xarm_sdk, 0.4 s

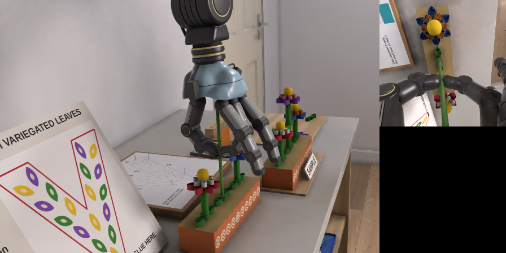R 493 658 143, -8 2 -100, -98 16 9, 0, tips 0 -15 157, 30 95 176, 0 8 159, -30 94 176. Camera 167 1375 442, 46 -84 -29, -89 -46 -7
arm.set_servo_cartesian([493.3, 657.6, 143.0, 175.0, 0.5, -99.4])
arm.set_gripper_position(1)
arm.move_thumb(0.0, -15.2, 157.2)
arm.move_index(30.3, 95.0, 175.6)
arm.move_middle(0.0, 8.2, 159.4)
arm.move_ring(-30.3, 94.3, 176.5)

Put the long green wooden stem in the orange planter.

arm.set_servo_cartesian([492.4, 657.9, 133.3, 175.0, 0.5, -99.4])
arm.set_gripper_position(0)
arm.move_thumb(0.0, -8.9, 154.3)
arm.move_index(30.3, 94.6, 175.7)
arm.move_middle(0.0, -2.4, 153.5)
arm.move_ring(-30.3, 94.2, 176.5)
